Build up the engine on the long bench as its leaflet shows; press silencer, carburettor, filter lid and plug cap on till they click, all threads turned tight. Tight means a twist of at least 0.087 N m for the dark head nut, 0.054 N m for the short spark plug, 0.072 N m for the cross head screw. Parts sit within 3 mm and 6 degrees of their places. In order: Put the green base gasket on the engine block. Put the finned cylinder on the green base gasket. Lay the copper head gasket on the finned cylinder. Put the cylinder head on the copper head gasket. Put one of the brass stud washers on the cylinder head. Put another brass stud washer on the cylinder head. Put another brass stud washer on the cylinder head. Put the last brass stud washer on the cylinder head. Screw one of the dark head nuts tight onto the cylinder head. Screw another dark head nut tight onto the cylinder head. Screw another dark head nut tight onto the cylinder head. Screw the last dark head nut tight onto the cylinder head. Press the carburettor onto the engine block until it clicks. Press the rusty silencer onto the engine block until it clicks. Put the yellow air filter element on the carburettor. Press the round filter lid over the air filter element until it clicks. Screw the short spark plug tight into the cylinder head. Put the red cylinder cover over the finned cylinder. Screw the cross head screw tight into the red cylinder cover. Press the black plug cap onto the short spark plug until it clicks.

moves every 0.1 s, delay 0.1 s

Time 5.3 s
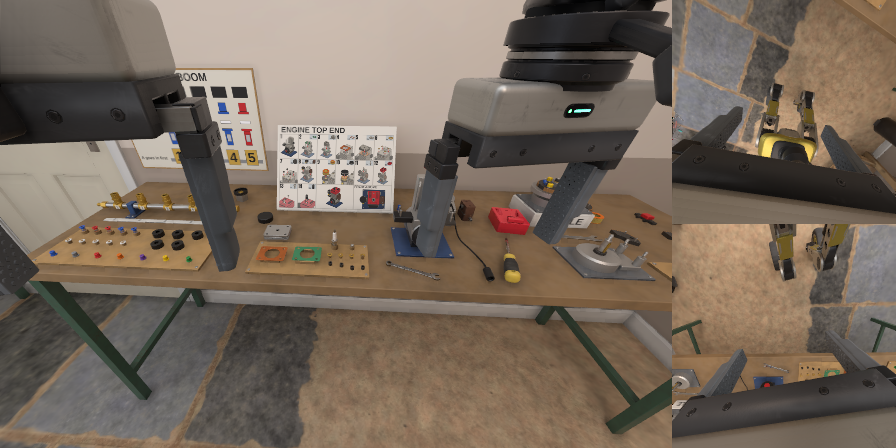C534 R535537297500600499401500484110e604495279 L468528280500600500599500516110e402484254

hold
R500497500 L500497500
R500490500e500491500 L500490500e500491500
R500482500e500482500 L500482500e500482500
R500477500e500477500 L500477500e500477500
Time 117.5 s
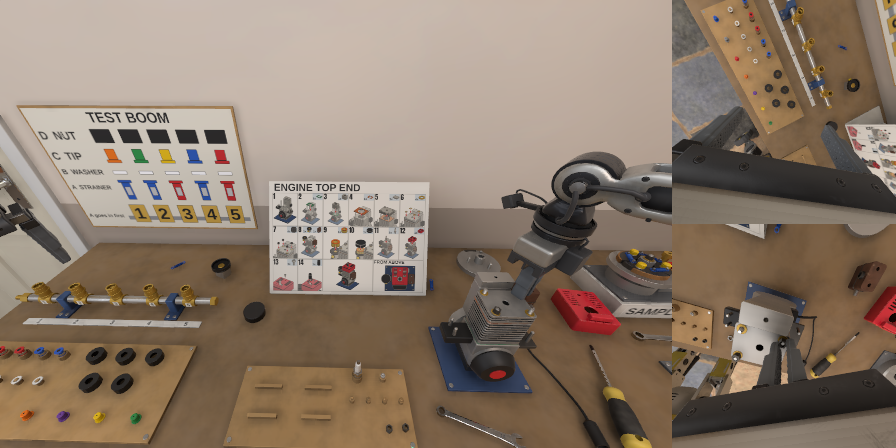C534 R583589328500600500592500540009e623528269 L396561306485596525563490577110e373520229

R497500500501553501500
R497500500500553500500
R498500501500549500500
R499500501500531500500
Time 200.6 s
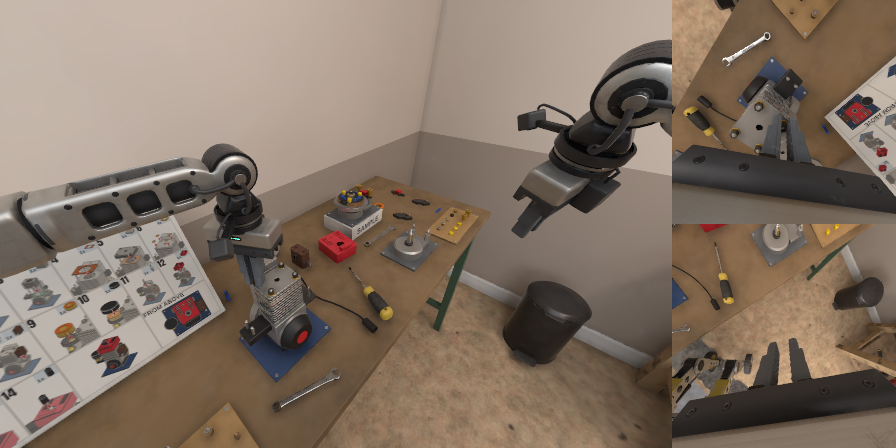C534 R576559334506595529587480546015e622521269 L463588335499600499402500522009e410537288

L503500500500459500500
L503499500500449500500
L502499501500447500500
L502500502500448500500
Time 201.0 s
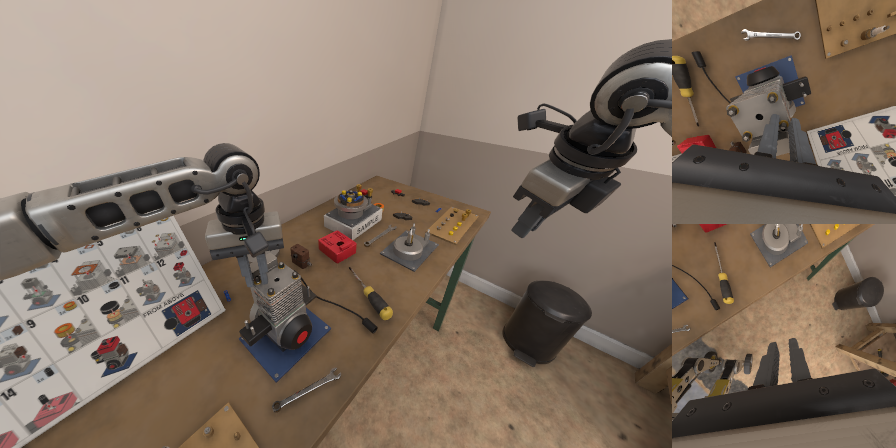C534 R576559334506596529587480546015e622521268 L464588335500600499407500463015e410538288

L502500502500448500500
L502500502500447500500
L501500502500451500500
L501500501500469500500
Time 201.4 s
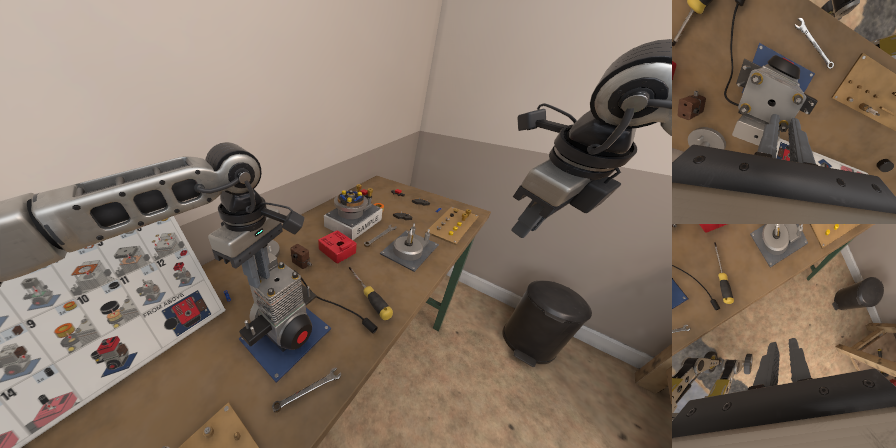C534 R576559334506596529587480546015e622521268 L465588336500600499460500408015e411538288

L500500500500493500485
L500500499500520500500
L499500498500541500500
L498500498500551500500
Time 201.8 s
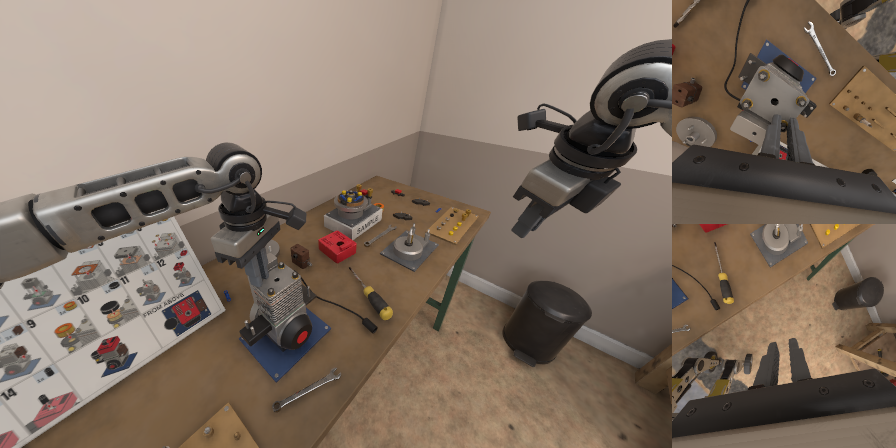C534 R576559334506595529587480546015e622521268 L465588335500600499457500410010e411539288

L498500498500553500500
L498500499500553500500
L498500499500552500500
L498500500500552500500
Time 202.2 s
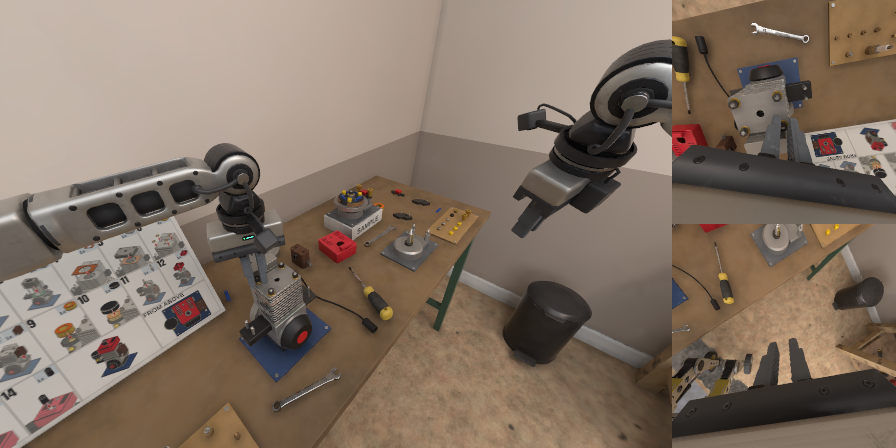C534 R576559334506595529587480546015e622521268 L464588335500600499406499467010e410538288

L498500500500549500500
L499500501500531499500
L500500501500508500510
L502500501500480500505e499497499
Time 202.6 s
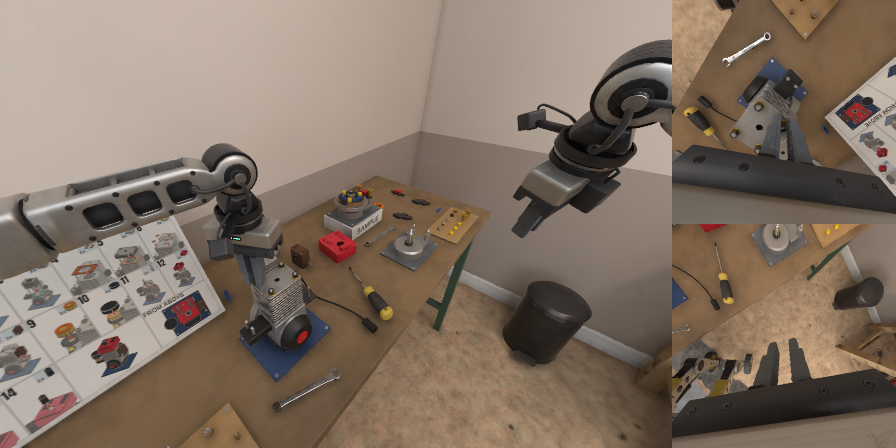C534 R576559334506595529587480546015e622521268 L463588335500600499402500522010e410538287

L502500500500458500500
L502500500500448500500
L503500500500447500500
L503500501500447500500
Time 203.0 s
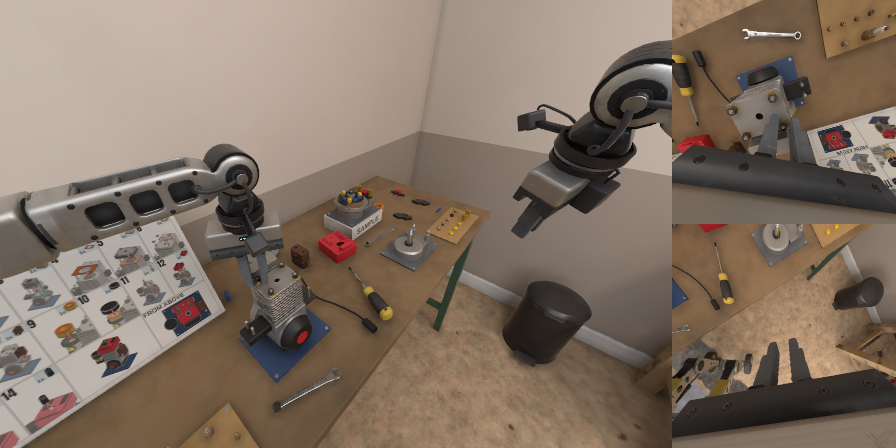C534 R576559334506595529587480546015e623521268 L464589335500600499407500462015e410538288

L502500502500447500500
L501500502500447500500
L500500502500451500500
L500500501500469500500
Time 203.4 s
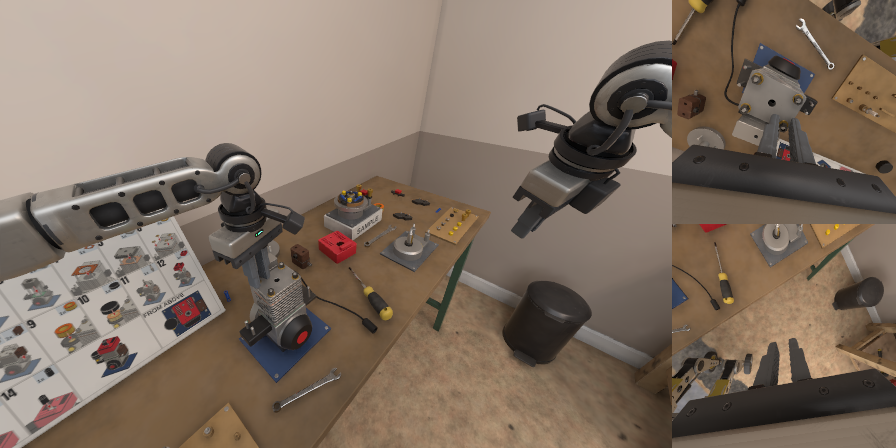C534 R576559334506596529587480546015e622521268 L465588336501600500461500408015e411538288

L500501500500492500485
L500501499500520500500
L499500498500542500500
L499500498500552500500
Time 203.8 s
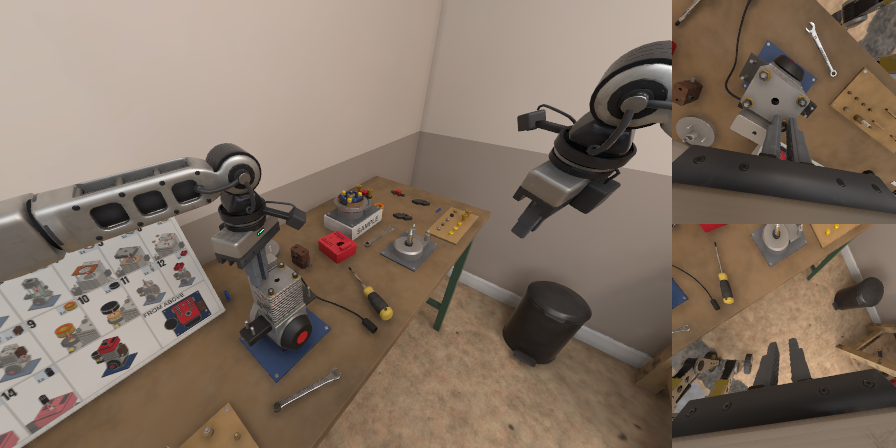C534 R576559334506596529587480546015e622521268 L465589336501600500458500409009e411538288

L498500498500553500500
L498500499500553500500
L498500499500553500500
L498500500500553500500
